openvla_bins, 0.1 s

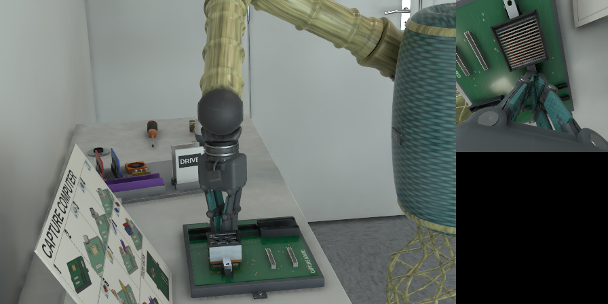R -7 145 1385, 3 95 31, -88 -12 46, 7. Camera 626, -3 -95 -31

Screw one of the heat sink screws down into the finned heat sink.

130 129 126 129 168 140 0
